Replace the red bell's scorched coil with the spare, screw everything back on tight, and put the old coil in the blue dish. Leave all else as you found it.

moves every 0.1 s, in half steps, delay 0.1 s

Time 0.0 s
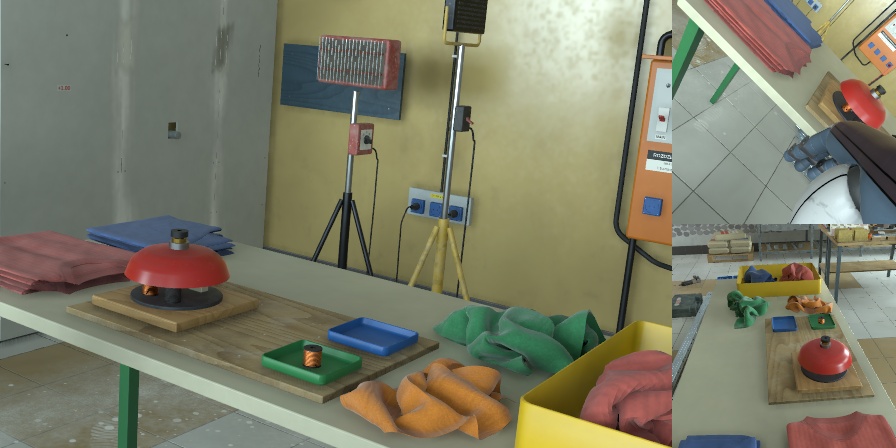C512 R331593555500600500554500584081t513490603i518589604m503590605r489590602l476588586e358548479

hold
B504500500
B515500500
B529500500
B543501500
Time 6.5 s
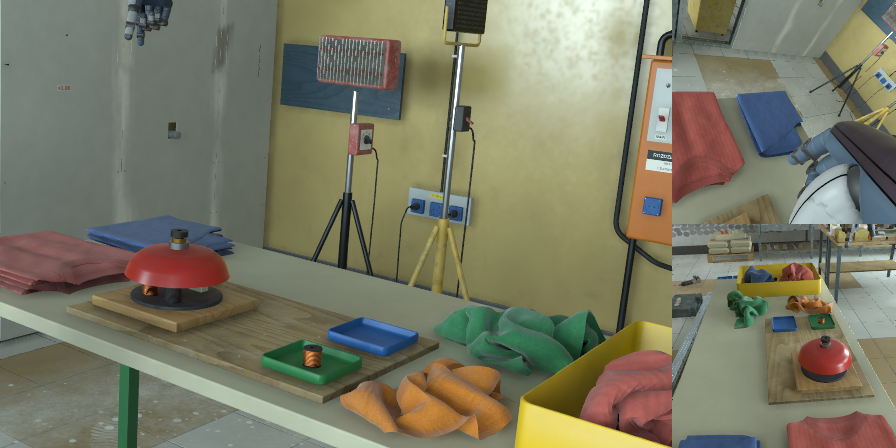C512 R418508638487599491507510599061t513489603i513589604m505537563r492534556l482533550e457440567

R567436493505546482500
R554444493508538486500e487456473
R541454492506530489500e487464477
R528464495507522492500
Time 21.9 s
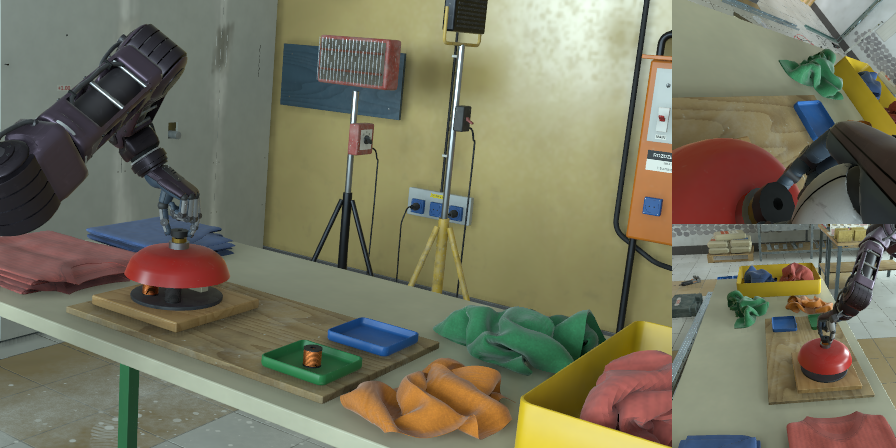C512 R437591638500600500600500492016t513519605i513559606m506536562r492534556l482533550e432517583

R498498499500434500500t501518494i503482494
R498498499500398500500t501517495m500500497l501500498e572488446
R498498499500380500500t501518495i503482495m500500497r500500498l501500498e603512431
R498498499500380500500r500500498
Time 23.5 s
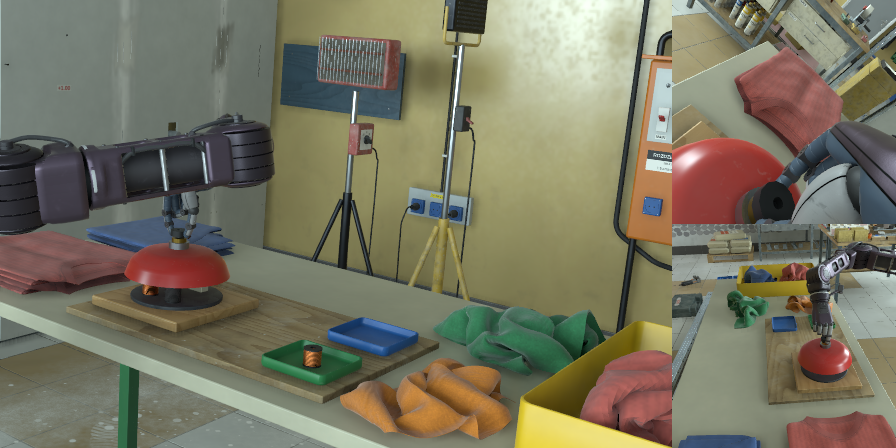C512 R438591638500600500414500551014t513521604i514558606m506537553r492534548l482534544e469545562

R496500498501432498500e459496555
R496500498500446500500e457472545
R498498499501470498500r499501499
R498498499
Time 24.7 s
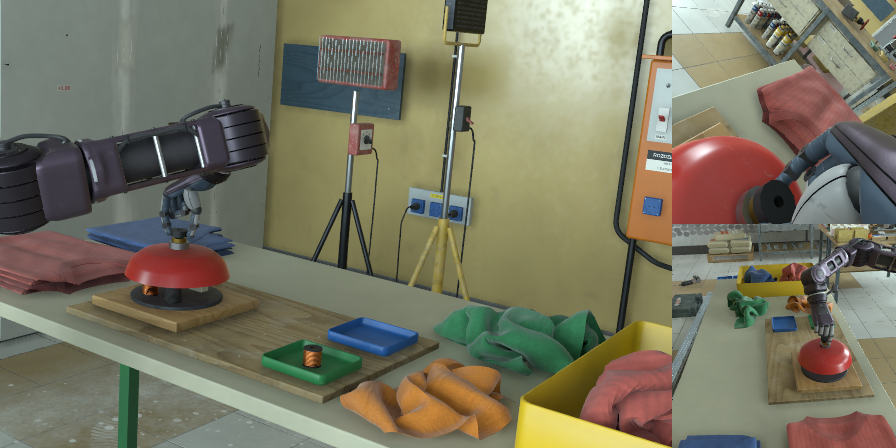C512 R438591638501600499414501551019t512518605i514562606m506537553r491536547l482535543e465541566

R496498500502608501500i500501500
R493498501502602501500t500499500m500499503r500499503l500499503
R496498500502584501500i499500500m500499506
R498496499502566501500m500499506r500499506l500498505e424418518
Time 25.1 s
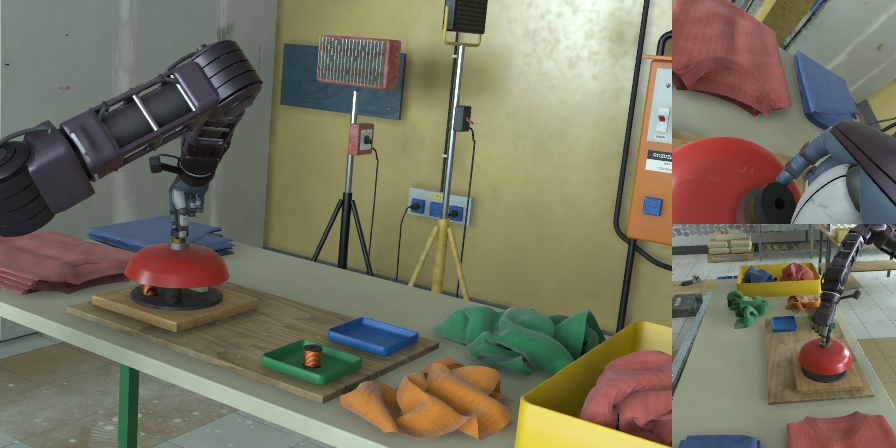C512 R437592638501600499471501596023t513515605i514563606m506537555r491535548l482534544e461520559

R501498498500554500500m500500505l500500503e458462511
R500500500500550500500m500500504l500500503e472480510
R499500502500562500500r500500502l501500501e479492514
R496498503500584500500r500500502l501500501e495512518
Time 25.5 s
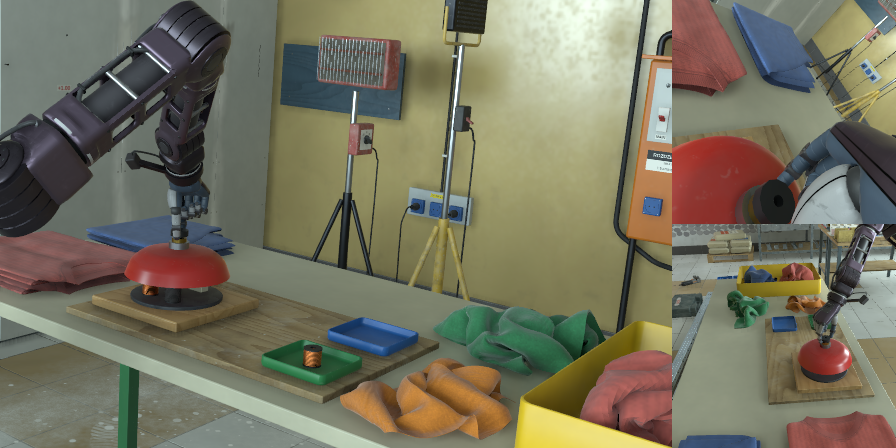C512 R438591638500600499516501599022t513515605i513563606m506536562r491534553l481533548e449508563

R496498503503600499500l501500501e507534529
R499498502503608499500e507548542
R499498502500610500500e489548553
R498500499500610500500r500499501l500499501e453526561
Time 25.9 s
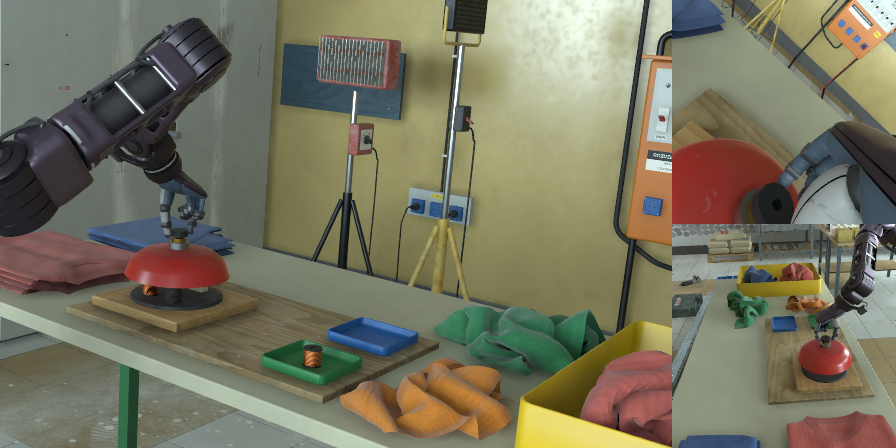C512 R438591638500600500573500569022t513515605i513563606m506536562r491534555l482533549e450514568

R495502497498608499500e428508561
R495500497498610499500e409498560
R496498500500590500500e417500548
R496496503501550498500
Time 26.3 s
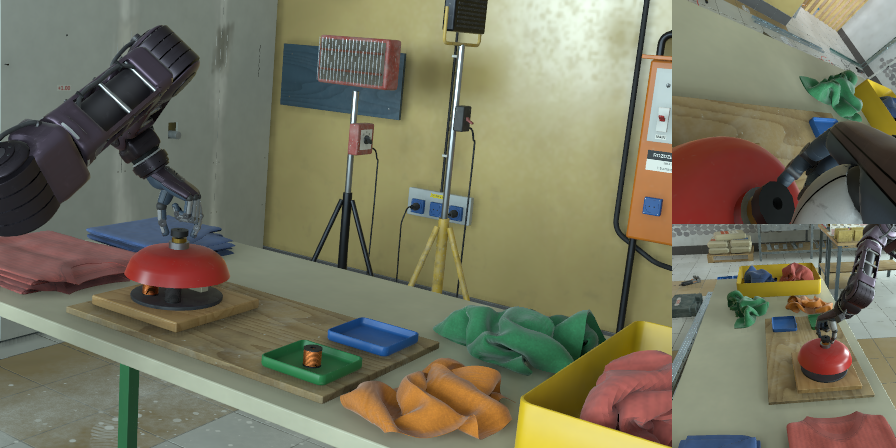C512 R438591638500600499600500498022t513515605i513563606m506536562r491534556l482532550e437517580

R498498499
hold
hold
R498498499500496500500t500505500i500493500
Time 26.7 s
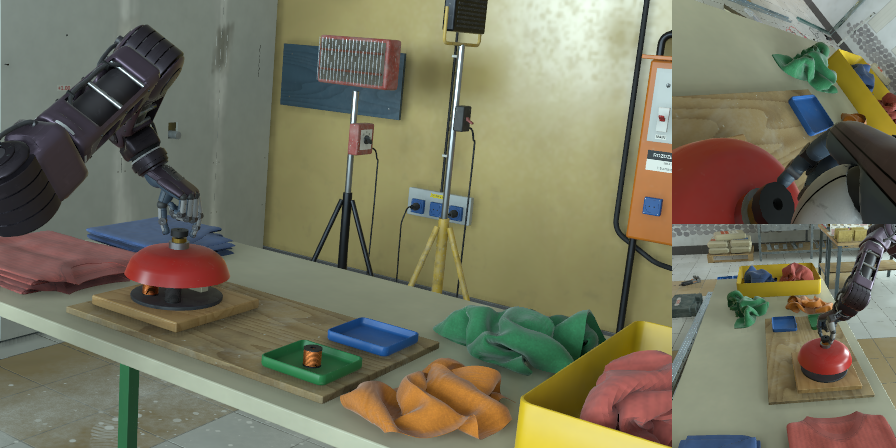C512 R438591638500600500599500485022t513515605i513563606m506536562r491533556l482532550e431517583

hold
R498500499500494500500t500505500i500493500
R498500499500490500500t500505500i500497499e514502496
R498498499500484500500t500503499i501493498
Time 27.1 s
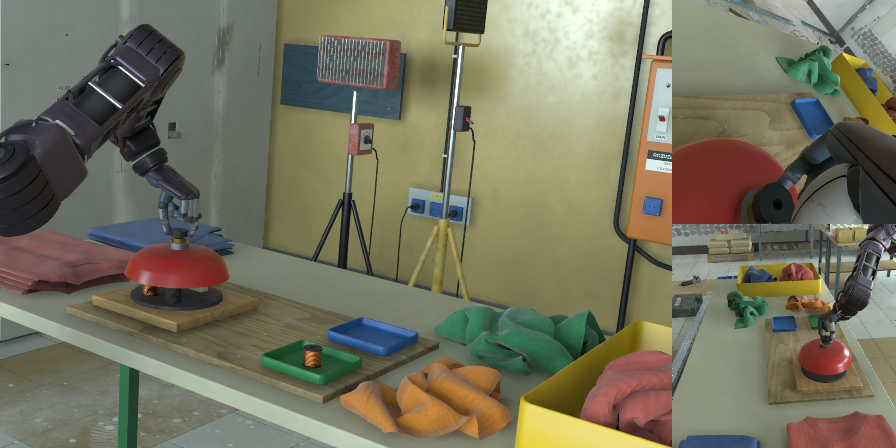C512 R438591638500600500600500490016t513519605i512559606m506536562r491533556l482532550e432517583

R498500499500472500500t500509498i502487497m500501499r500500498l501501499
R498498499502438501500t500516495i502481494m500500497l501500498
R498498499500402500500t501518495i503480494r500500497e570488447
R496500498500380500500t501518495m500500497l501500498e602512432
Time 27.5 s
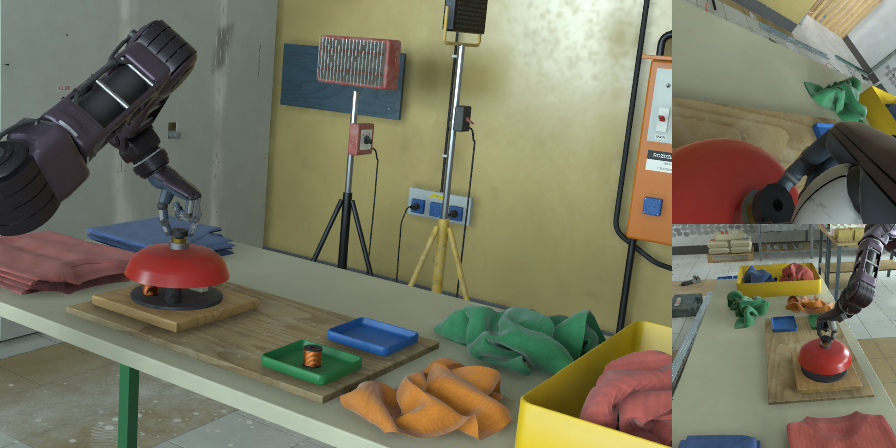C512 R438591638500600500598500521014t513520604i512557605m506536560r491534554l482533549e436515579

R498498499500378500500m500500497r500500498l501500498
R496498498502378501500t500517495r500500498
R496498498500380500500m500500497r500500498l500500498
R496498498500392500500e556528446
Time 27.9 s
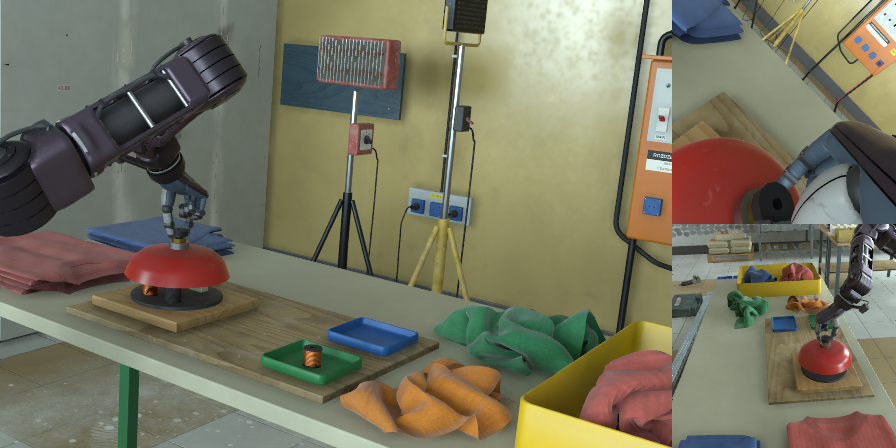C512 R438591638501600499538500593014t514521604i513557606m506536557r492533551l483533546e459520562

R496500498500406500500i503479493m500500497r500500498l500500498
R496498500499414502500e542552473
R498498499499414502500m500501498r500501498l500501498e547582480
R498500499499414502500
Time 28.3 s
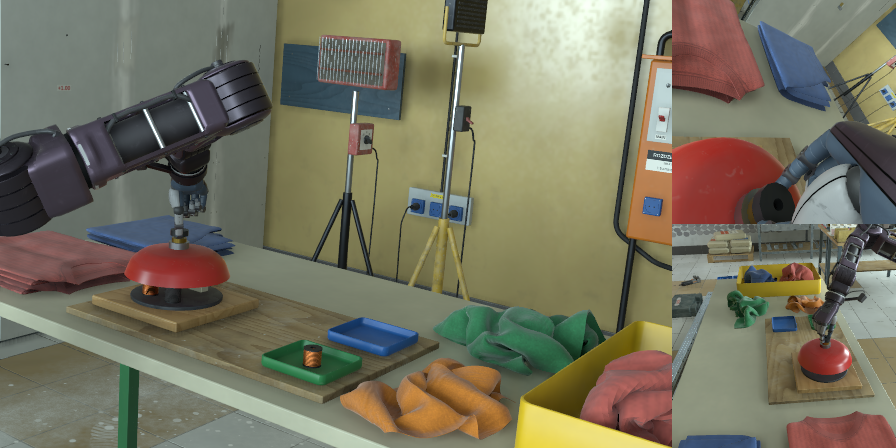C512 R437591638501600500474501596014t513521604i514557606m506537554r492533549l482533544e468531556

R498500499500410500500
R498500499500400500500
R498500499500394500500r500501499l500501499
R499500497500408500500
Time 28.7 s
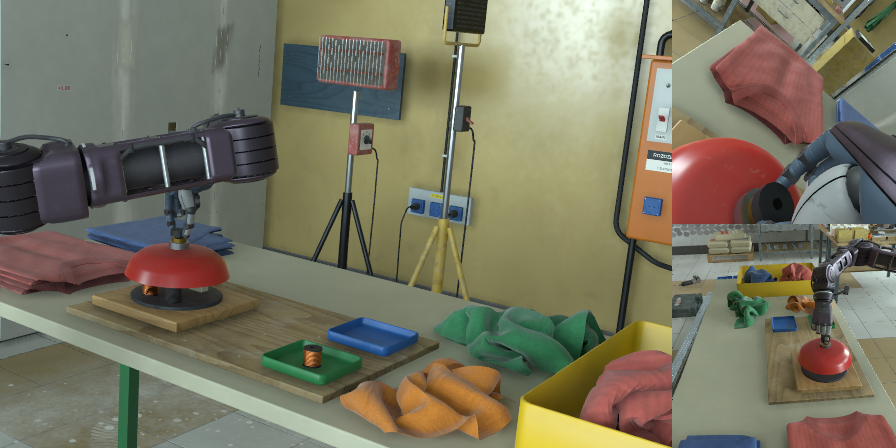C512 R437591638500600500419500558014t513521604i514557606m506537553r492534548l482534543e469546562

R497500496500424500500e466510550
R497500496500436500500e462486550
R498498499501446498500t502517495r500501499e458468548
R498498499501468498500
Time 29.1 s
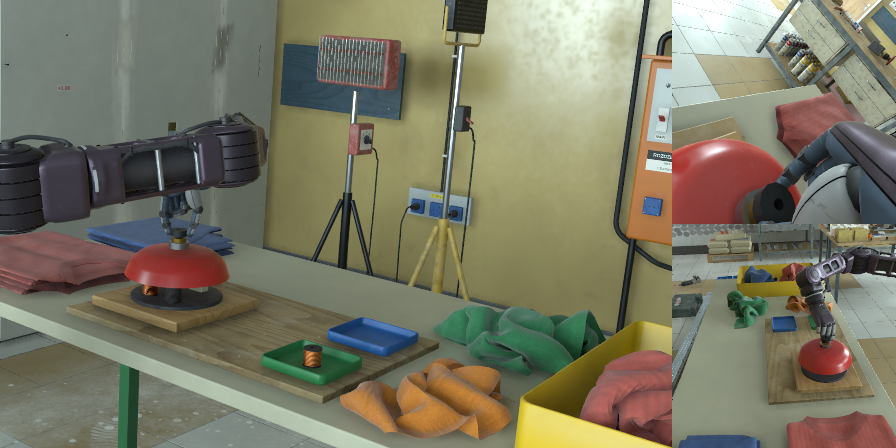C512 R437591638499600500401499514014t512521604i514557606m506537553r492535548l482535543e461545572

R498498499499488497500
hold
hold
R499498497501506498500t502511497i501486496
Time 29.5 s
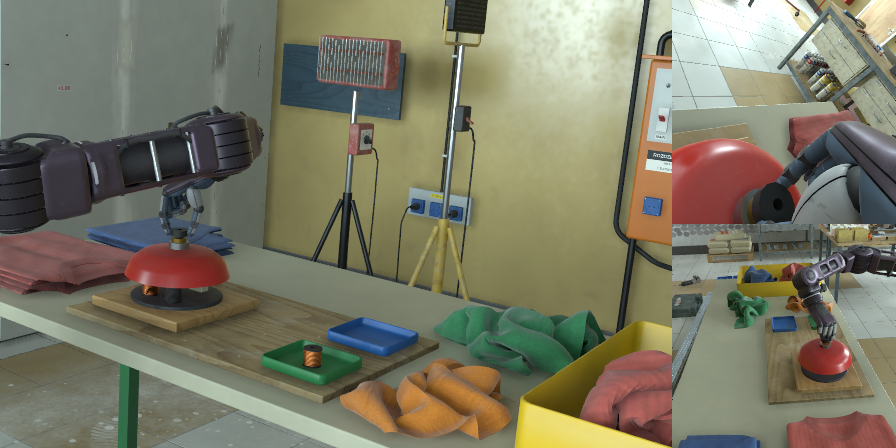C512 R437591638500600500400500508014t513520604i514557606m506537553r492536547l482535543e460544574

R499498497501520498500t500503499i500497499e514490483
R500500500501554498500t500499500i500502500
R500500500501588498500t501497500i501504500e541460433
R498498499502606501500t501494500i501506500m500500501r500500501l500500501
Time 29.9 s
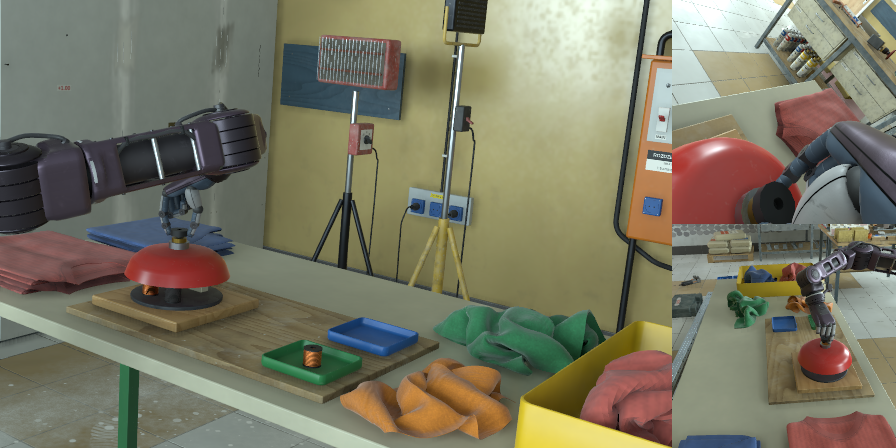C512 R438591638501600500406501533017t512519604i513559606m506537553r492536547l482535543e463542570

R496496498502612501500i500505499m500499505r500500503l500500502e512418440
R496498500502612501500t500498500i499503499m500500505r500499503l500499502
R493498501502606501500i499500500m500500505r500498506l501498505e423360499
R494498499502584501500i499499500m499500505l500499503e406378518
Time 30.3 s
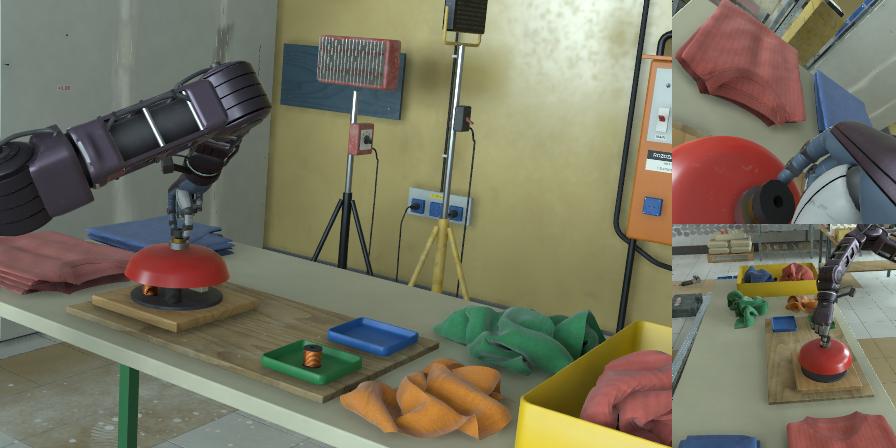C512 R438591638500600499457501590024t513515604i513565605m506537557r492535550l482534545e465526559

R501496498500562500500r500500503e433428514
R501498498500548500500r500500502l500500501e468472508
R501500498500546500500m500500501r500500502e477484508
R497500501500554500500l501500503e478488511
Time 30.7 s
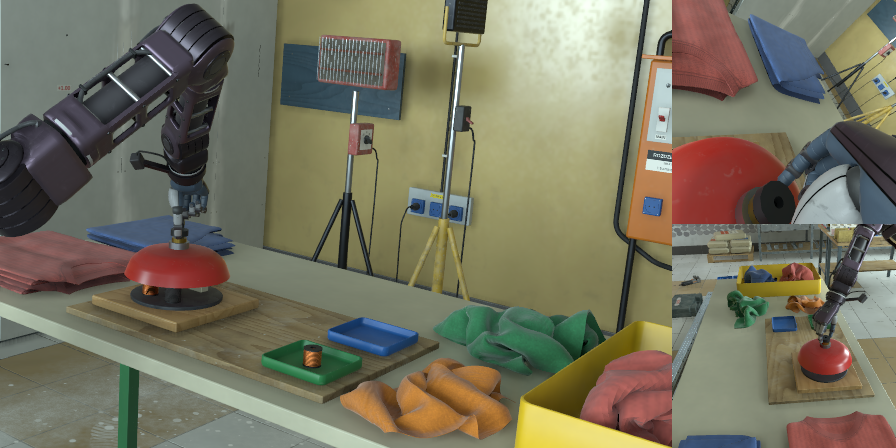C512 R438591638500600500499500600022t513515604i513564605m505537562r492534554l482533548e451509561

R495500502500574500500l500500501e491506516
R496498503503594499500l500500501e506528523
R499498502503606499500l500500501e510544537
R500498500502610501500e498550551
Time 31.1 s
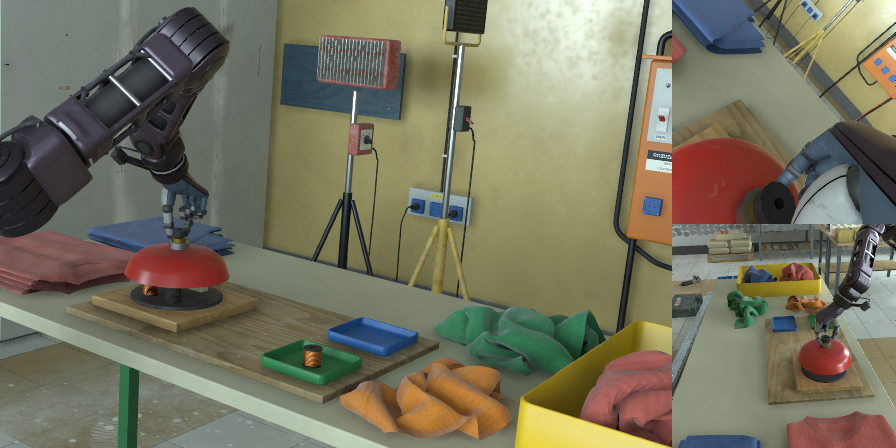C512 R438591638500600500560500580022t513515604i513564605m505537562r492534555l482533550e450513567

R498500499500610500500
R496502498498610499500e432510563
R496500500498610499500e408498562
R496498500500600500500e411500552
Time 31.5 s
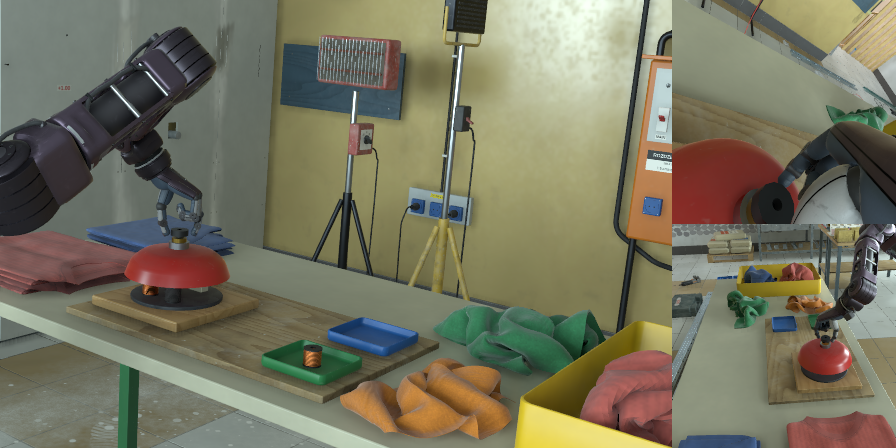C512 R438591638500600500597500524022t513515604i513564605m505537562r492534556l482533550e443517576

R496498500500564500500
hold
hold
R501498498
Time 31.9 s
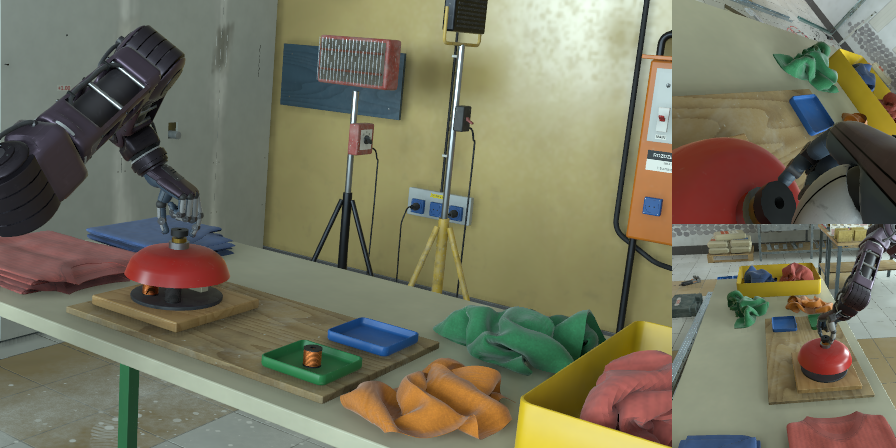C512 R437591638500600500599500485022t513515604i513564605m505537562r492534556l482533550e432518583

R498498499
Ri500499500
Rt500504500i500495500
R498498499501498498500
R498498499501494498500t500504500i500495500
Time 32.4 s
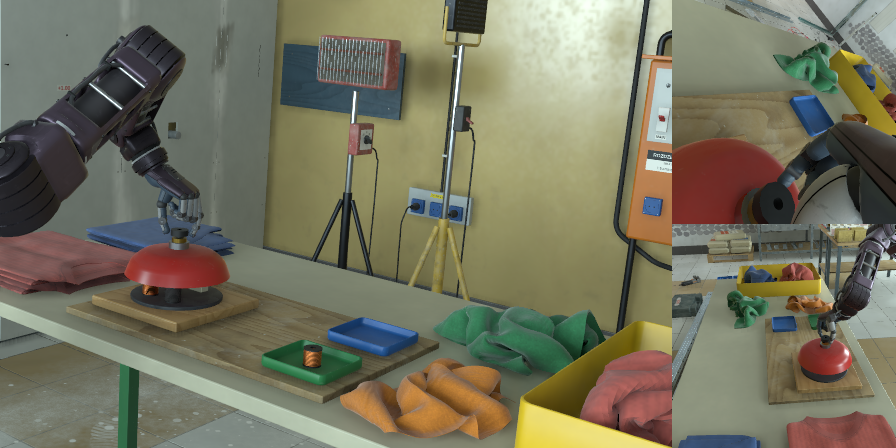C512 R438591638500600500599500486018t513518604i513560605m505537562r492534556l482533550e432517583

R498500499500492500500t500503500i500495500
R498500499500486500500t500503500i500495500
R498500499500480500500t499500500i500498500
R498498499500452500500t500507499i501492498m500500499r500500499l500500499
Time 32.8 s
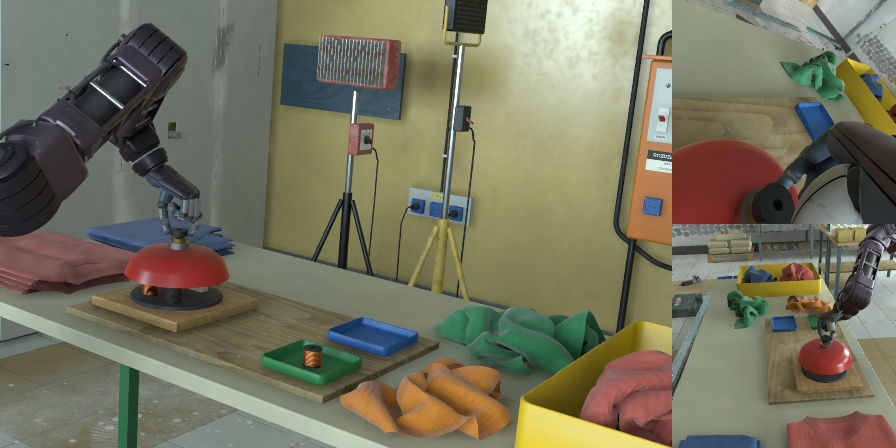C512 R438591638500600500600500494016t513519604i513558606m505537562r492534556l482533550e432517582

R498500499500414500500t500514497i502486496m500500497r500500497l500500498e558486456
R496500498500388500500t501518495i503482494l501500498e597506439
R496498498500380500500m500500497l501500498
R498498499500378500500t500517495i502481494m500500497r500500498l501500498
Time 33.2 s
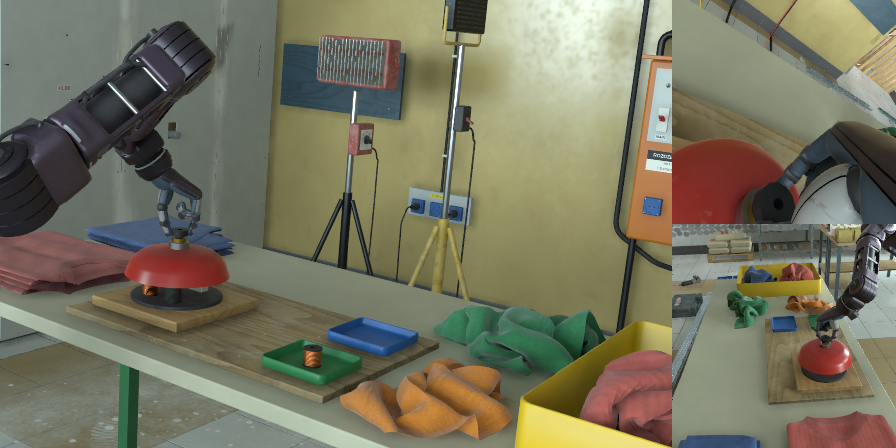C512 R438591638500600500584500554014t513521604i513558605m505537559r492534553l482533548e444515574

R496498498500378500500r500500498e588538429
R496498498500388500500m500500497r500500498l500500498e580550436
R498498499500402500500
R498498499500410500500m500500498r500500498l500500498
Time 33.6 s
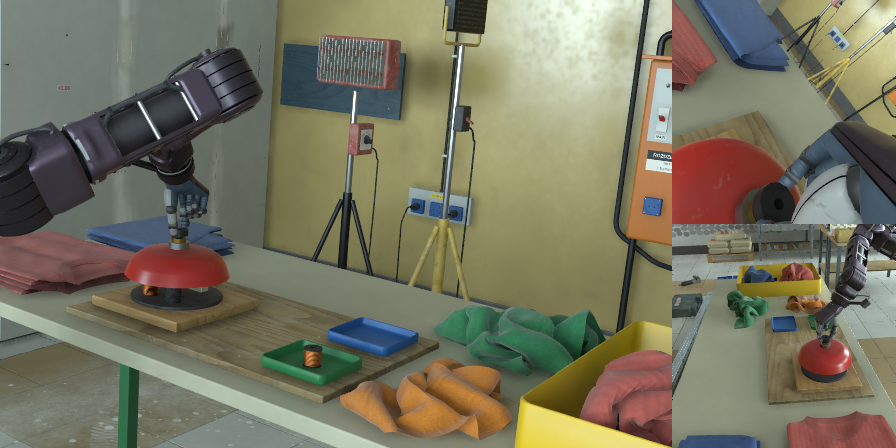C512 R437591638501600500518500598014t513521604i512558605m505537556r492534551l483533546e462522560

R498498499499414502500e531544480
R500498500499416502500m500501498r500500498l500500498
R500498500499418502500
R500500500499410502500
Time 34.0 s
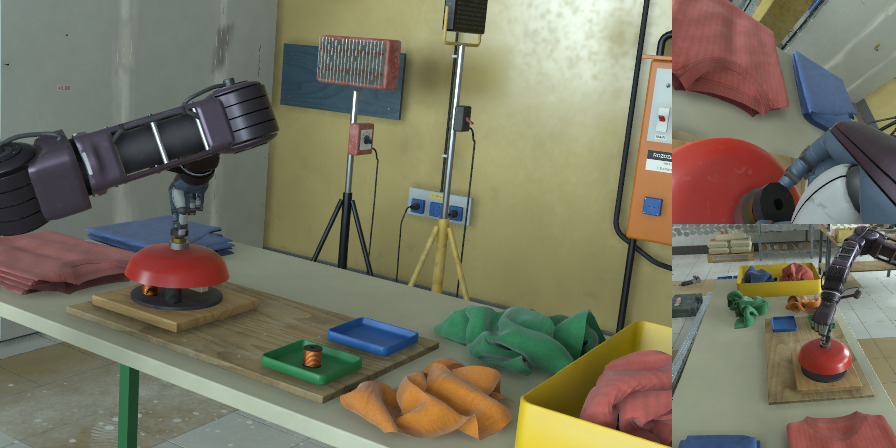C512 R437591638501600500458500591014t514521604i512558605m505537554r492534549l482533544e469532556

R498500499499400502500r499501499l500501499e491566545
R498498499499402502500
R498498499499414502500
R498500499497426501500e459512560
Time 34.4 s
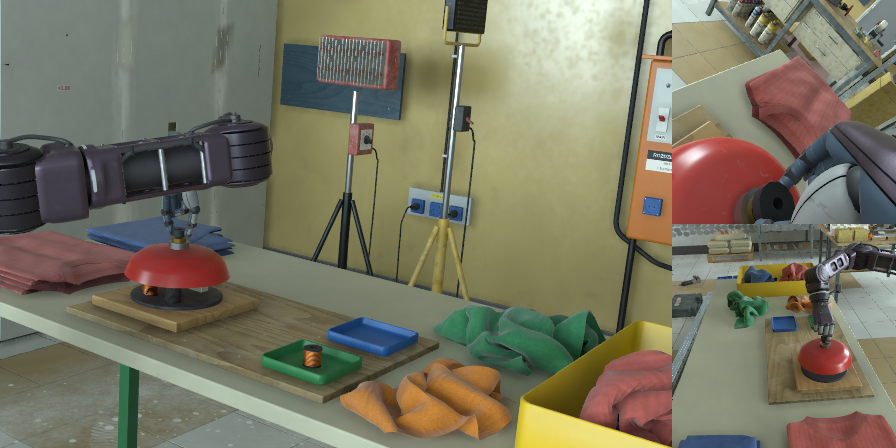C512 R438591638500600501408500538014t514521604i512558605m505538553r491534548l482534543e466547566

R496500498497436501500t498516495r500501499l500501500e453478554
R498498499498460499500
hold
R498498499
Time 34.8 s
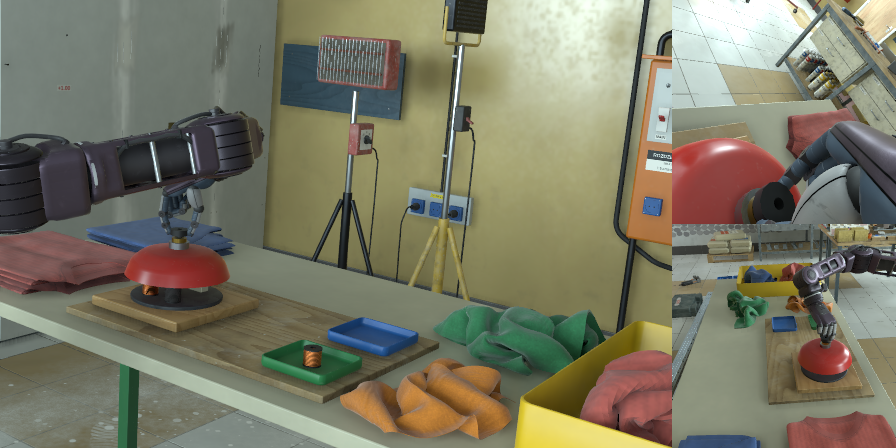C512 R438591638500600501400500509014t513521604i512558605m505538553r491535547l482535543e460545573

hold
Rt500511497i503486496r500501500
R497498501500508500500t500503499i501496499r500501500
R497498501500522500500t500499500i500501500r500499500e512490486
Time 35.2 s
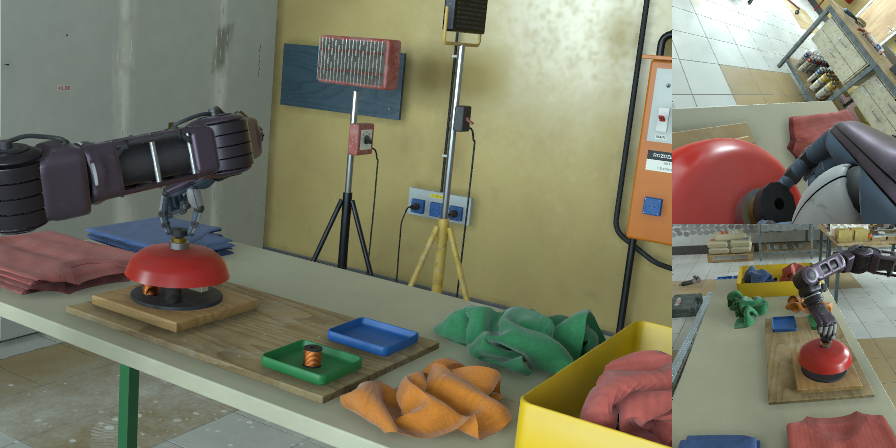C512 R438591638500600501401500511015t513520604i513558605m505538553r492536547l482535543e460544573

R498498499498556499500t500497500i499504500r500499500
R498498499498590499500t500496500i499504500e540460435
R496498498500608500500
R495498497502610501500e510418444
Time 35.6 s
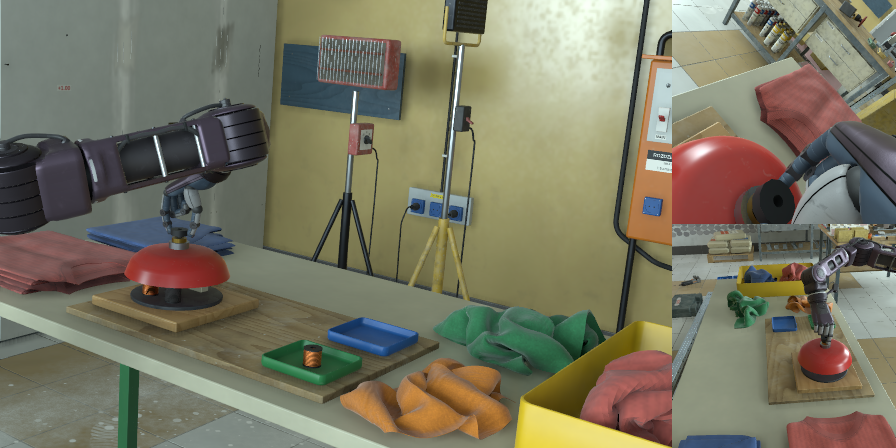C512 R438591638501600499415501552020t513518604i512563605m505538553r492535547l482535543e465540566

R493498501502608501500i500501500m500500501r500500501l500500501
R493498501502602501500m500499504r500499503l500498502e427364501
R496498500502584501500i501500500m500498506l500499502e406378518
R501496498502564501500t500499501m500499506r500499506l501499504e428426516
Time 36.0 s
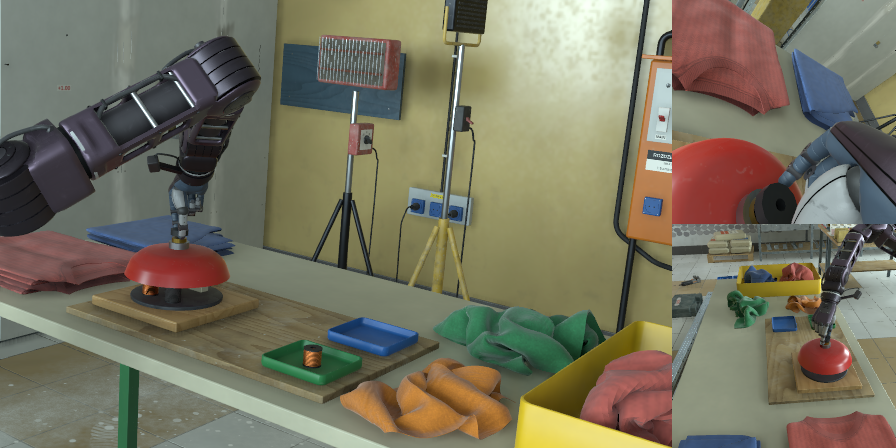C512 R437591638501600499473501596022t513516604i512564605m505537555r492534549l481534544e460519559

R501498498499552502500m500500505e460466510
R500500500500550500500l500500503e474482511
R497500501500564500500m500500502r500500502e481492515
R496498503500586500500l500500501e496514520
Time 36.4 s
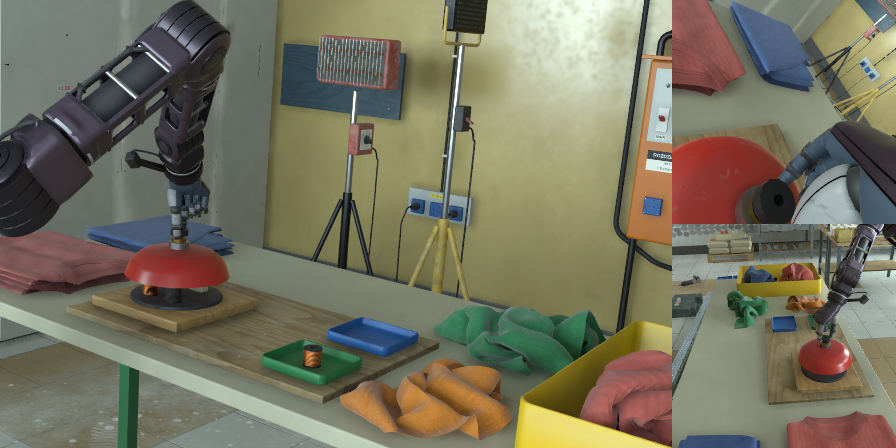C512 R438591638500600499518501598022t513515605i513564605m505536561r492534554l482534548e449508563

R498498504503602499500m500500501e506534531
R498498504503608499500l501499501e506550544
R499498502501610498500e487546554
R498500499500610500500e452524560
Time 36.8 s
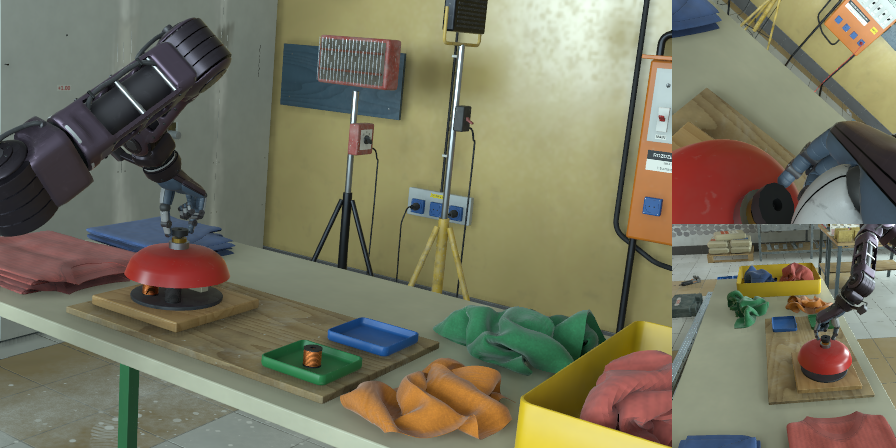C512 R438591638500600500574500567022t513515605i513564605m505536562r492533555l482533549e449514568

R496500498500610500500l500500501e424506561
R494500499498608499500e407500559
R496498500500584500500e422500544
R496496500501542498500
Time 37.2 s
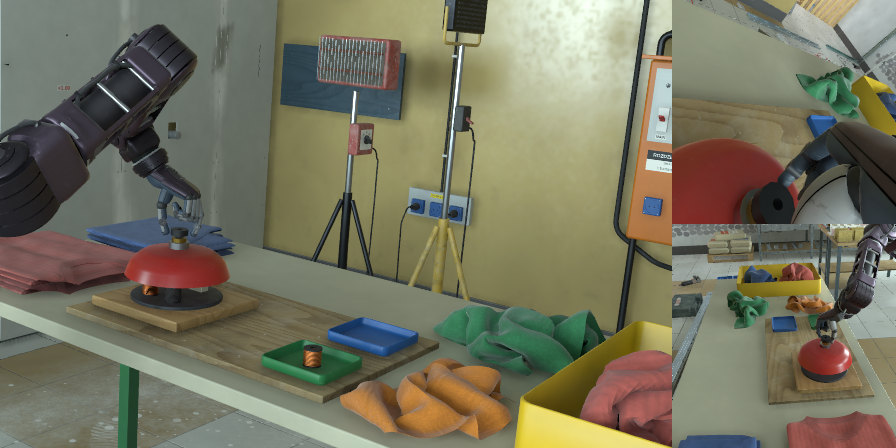C512 R437591638500600500600500491022t513515605i513564605m505536562r492533555l482533550e432517582

R498498499500512500500
hold
hold
R498500499500498500500t500506500i500495500
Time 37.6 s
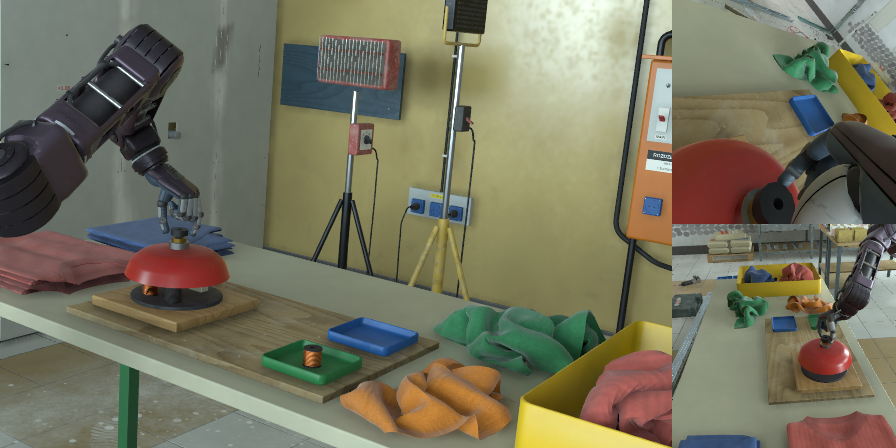C512 R437591638500600500599500485022t513515605i513564605m505536562r492533555l482533550e431517583

R499500497500496500500
R499500497500492500500i500495500
R498498499501490498500t500505500i500495500e512500495
R498498499501484498500t500507499i500494499l500500499
